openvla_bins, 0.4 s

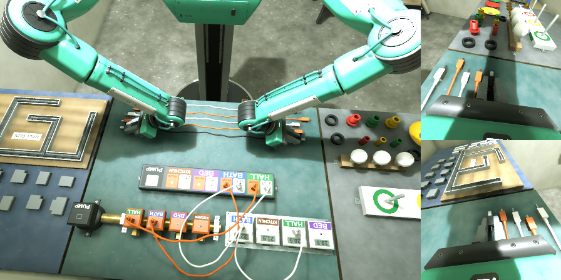R -280 -43 838, -82 19 54, 7 -90 44, 14. L 286 -6 814, 82 31 48, -8 90 -44, 14. Base. Camera 747, 0 -44 -90

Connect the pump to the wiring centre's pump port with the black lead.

129 125 121 128 128 128 0 126 124 119 128 128 128 0 128 128 128
